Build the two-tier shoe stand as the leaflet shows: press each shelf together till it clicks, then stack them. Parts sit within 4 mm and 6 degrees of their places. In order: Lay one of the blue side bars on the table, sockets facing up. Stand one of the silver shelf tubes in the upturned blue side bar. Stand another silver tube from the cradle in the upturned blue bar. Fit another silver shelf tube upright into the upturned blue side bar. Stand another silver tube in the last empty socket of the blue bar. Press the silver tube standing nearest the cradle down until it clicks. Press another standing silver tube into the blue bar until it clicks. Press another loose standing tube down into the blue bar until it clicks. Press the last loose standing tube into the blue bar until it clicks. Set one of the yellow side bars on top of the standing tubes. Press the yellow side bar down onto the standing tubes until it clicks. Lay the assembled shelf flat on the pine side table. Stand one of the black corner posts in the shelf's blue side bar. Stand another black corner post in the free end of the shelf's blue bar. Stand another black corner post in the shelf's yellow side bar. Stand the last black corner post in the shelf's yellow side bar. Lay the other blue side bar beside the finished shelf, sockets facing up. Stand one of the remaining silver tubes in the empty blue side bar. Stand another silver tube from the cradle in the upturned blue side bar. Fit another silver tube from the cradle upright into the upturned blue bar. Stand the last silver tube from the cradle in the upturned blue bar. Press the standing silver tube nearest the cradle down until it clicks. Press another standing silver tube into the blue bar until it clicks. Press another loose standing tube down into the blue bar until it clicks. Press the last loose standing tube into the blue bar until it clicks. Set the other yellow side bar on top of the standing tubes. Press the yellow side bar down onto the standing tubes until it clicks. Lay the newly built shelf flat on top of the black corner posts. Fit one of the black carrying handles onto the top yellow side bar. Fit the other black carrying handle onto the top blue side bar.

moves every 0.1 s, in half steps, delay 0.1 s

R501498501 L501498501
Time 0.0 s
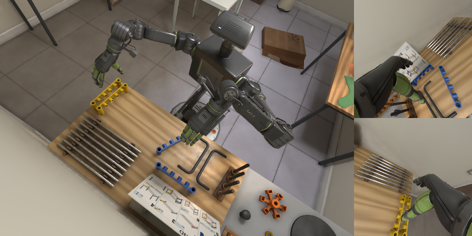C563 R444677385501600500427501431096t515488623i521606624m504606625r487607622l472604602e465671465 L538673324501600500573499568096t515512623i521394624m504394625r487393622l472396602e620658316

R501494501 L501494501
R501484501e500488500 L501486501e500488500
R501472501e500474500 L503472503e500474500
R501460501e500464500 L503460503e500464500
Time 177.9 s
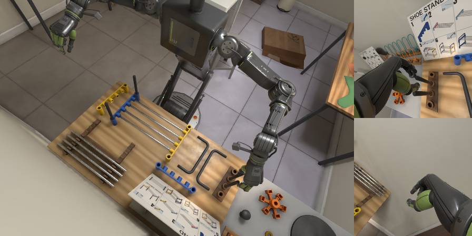C563 R397660406477591465465459416007t515531625i516563625m506543574r490540566l478539559e417656514 L596704280500600502508498600028t515475625i524432626m506432626r490460566l478461559e639658369

Le501496501
L500496503
hold
L499500501
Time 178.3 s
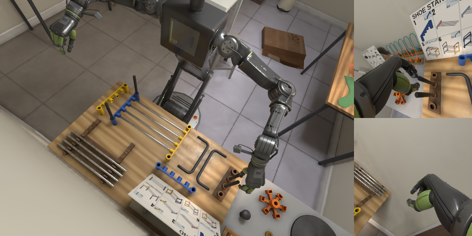C563 R397660406477591465465459416007t515531625i516563625m506543574r490540566l478539559e417655514 L597705279500600500507499600028t515475625i524432626m506432626r490460566l478461559e638658368

L496508501
L492518500
L494524500
L499526501
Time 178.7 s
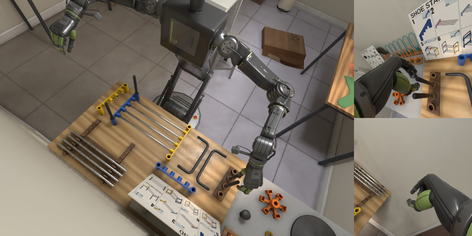C563 R396661406477591465465459416007t515531625i516563625m506543574r490540566l478539559e417656514 L596708278500600501507499600028t515475625i524432626m506432626r490460566l478461559e638660368

L500526503
L501524504
L500512503
hold
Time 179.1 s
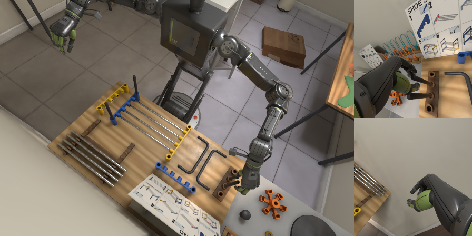C563 R397660406477591465465459416007t515531625i516563625m506543574r490540566l478539559e417656514 L596713278500600501507499600028t515475625i524432626m506432626r490460566l478461559e637662368

hold
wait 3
L498496504
hold
hold
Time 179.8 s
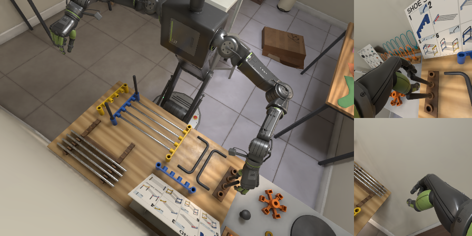C563 R397660406477591465465459416007t515531625i516563625m506543574r490540566l478539559e417656514 L596713279500600500507500600028t515475625i524432626m506432626r490460566l478461559e637662368

hold
Lt500494500i500507500m501506500
hold
Lt500494500i500507500m500506500
Lt500495500i500505500m500506500
Lt500497499i500503499m500502499
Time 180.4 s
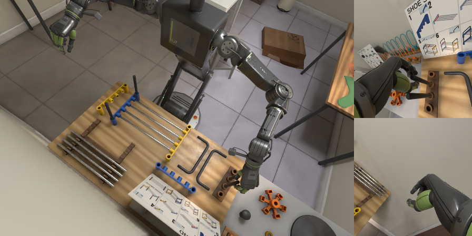C563 R397660406477591465465459416007t515531625i516563625m506543574r490540566l478539559e417656514 L596713279500600501507499600016t515469625i524438626m507438626r490460566l478461559e637662368

Lt501491497i499506498m500505498r500499498l501499499
Lt501487496i499508497m499506497r500500497l501499497
Lt502485495i498509497m499508497r500500497
Lt502484495r500500497l501500497
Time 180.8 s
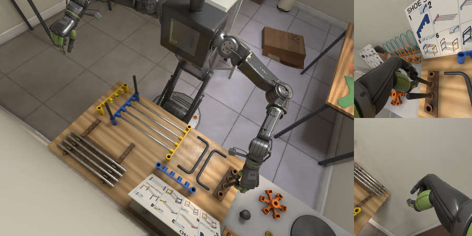C563 R397660406477591465465459416007t515531625i516563625m506543574r490540566l478539559e417656514 L596713279500600501507499600009t515465624i524442625m506441625r490460564l479461558e637662368

Lt502485495r500500497
Lr500500497l500500498
L500488503t501487496m500506498r500500497l500500498
L500472503t501489496i499507498m500505498l500500498
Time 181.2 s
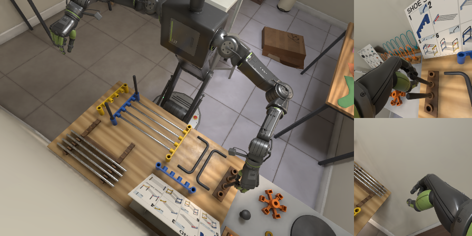C563 R397660406477591465465459416007t515531625i516563625m506543574r490540566l478539559e417656514 L596713279500600500507499600007t515465624i524442625m506442625r490460561l479460555e637662368

L501460501t501489497r500499497l500499498
L500454500t501491497i499506498m500504498
L486458508500502500500t501492497i499505498l500499499
L460470521500504500500t501493498i499504499m500503499r499499499l500499499
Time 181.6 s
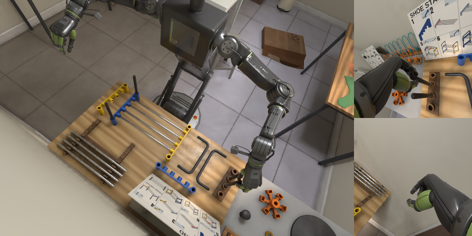C563 R397660406477591465465459416007t515531625i516563625m506543574r490540566l478539559e417656514 L596706279500600500507500600008t515465624i524443625m506442625r490459557l479460552e637660368

L434480532500506500500t501494498m500502499
L417484540500508500500t501491497i499505498m500504498r500498499
L409482544500508500500m500504498
L408484545500508500500e472520479
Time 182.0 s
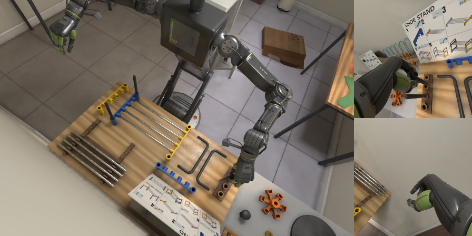C563 R397660406477591465465459416007t515531625i516563625m506543574r490540566l478539559e417656514 L583702284500600500511500599008t515465624i524443625m506442625r490458556l478459551e635662366

L409484544500510500500t501489497i499506498
L409484544500510500500t501487496i498507498m500506498
L409484544500508500500
L408484542500508500500m500506497
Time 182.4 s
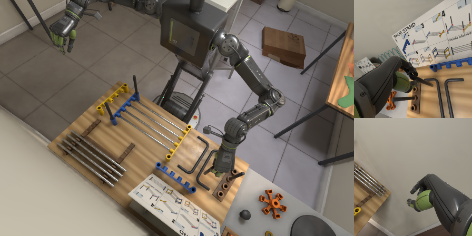C563 R396660406477591465465459416007t515531625i516563625m506543574r490540566l478539559e417656514 L563699294501600500518500598008t515465624i524443625m506442625r490457556l478459551e628667361

L408486542500510500500t501491498i499506498m500504498
L409484544500510500500t500493498i499504498m500503498
L409484544500508500500t500494499i499504499m500502499
L409484544500508500500t500495499i499503499r499500501
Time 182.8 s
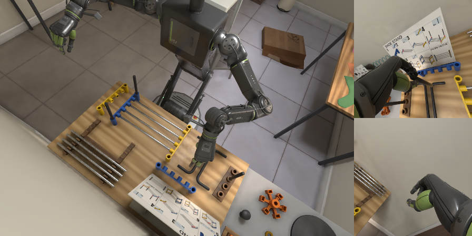C563 R396661406477591465465459416007t515531625i516563625m506543574r490540566l478539559e417656514 L543696303501600500524500597008t515465624i524443625m506442625r490457556l478459551e615673355

L411486542501510501500l500500501
L415486541501510501500t501496499i500503499m500502499r500501502e428504479
L432494533500506500500t501497499i500502499r500501502l501501502
L460508521500504500500r500501502l501501502
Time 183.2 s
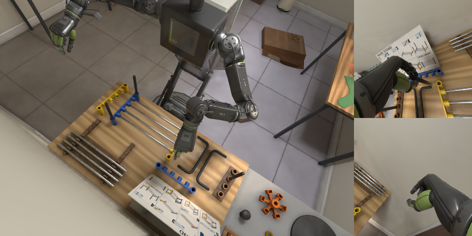C563 R396661406477591465465459416007t515531625i516563625m506543574r490540566l478539559e417656514 L523693312501600500531500595009t514466624i524442625m506442625r490458557l478459552e599676350

L483516511m500501500
Lt500495499r500500501
Lt500494498i499503499m500502499
Lr500500499
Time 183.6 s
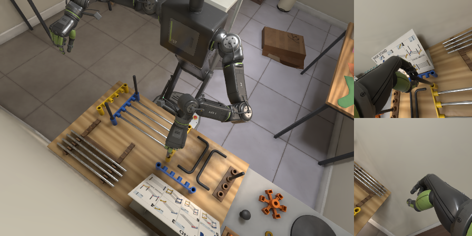C563 R396661406478591465465459416007t515531625i516563625m506543574r490540566l478539559e417655514 L517695314501600500532499595009t515466624i524442625m506441625r490458559l479460554e594677349

Ll500500499
Lt501494499i499504499m500503499
Lt501492498i499505499m500504499r500499498l500499498
L506498500t501491497m500505498
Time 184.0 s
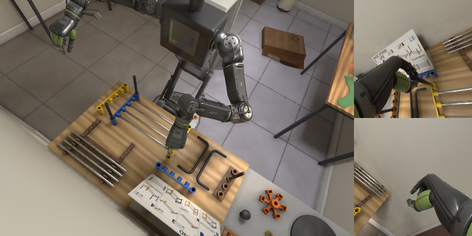C563 R396661406478591465465459416007t515531625i516563625m506543574r490540566l478539559e417656514 L517695314501600500532499595009t514466624i524442625m506441625r490458559l478460553e594677349

Lt501492497m500504498r500499498
L503498500t501494498i499504498m500503498
Lt501495499i499503499m499502499
Lr500500501l501500501
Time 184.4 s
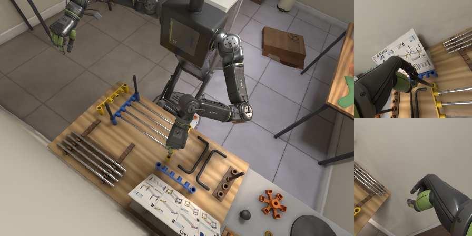C563 R396661406478591465465459416007t515531625i516563625m506543574r490540566l478539559e417656514 L518695314501600500532499595008t514466624i524443625m507442625r490457557l478459552e595677349

Lt501493498m500503499l501501501
Li499504499
Ll501501501
Ll501501501
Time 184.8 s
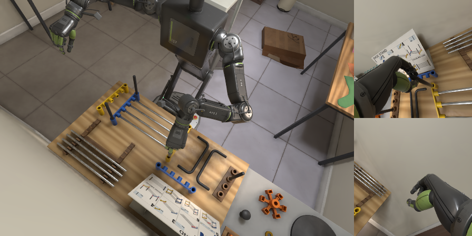C563 R396661406478591465465459416007t515531625i516563625m506543574r490540566l478539559e417656514 L517695314501600500532499595009t515465624i524442626m506441625r490457558l479459552e594677349

Ll501501501
Ll501501501
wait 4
L504500502497500503500
L508502503496500507500
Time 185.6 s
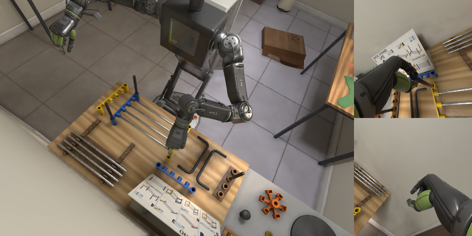C563 R396661406478591465465459416007t515531625i516563625m506543574r490540566l478539559e417656514 L517695314501600500532500595009t515465624i524442626m506441625r490457558l479461554e594677349

L510508502
L507512502498500504500
L504518502
L503522500499500501500
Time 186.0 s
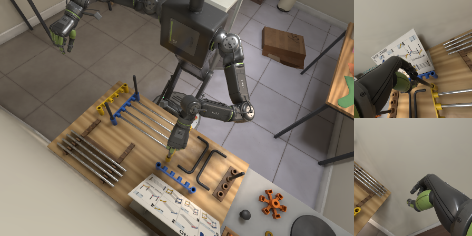C563 R396661406478591465465459416007t515531625i516563625m506543574r490540566l478539559e417655514 L518698314497600498532503595009t515465624i524442626m506441625r490457558l479461554e598679351

L503524500
L503522500
L501522501
L501520501
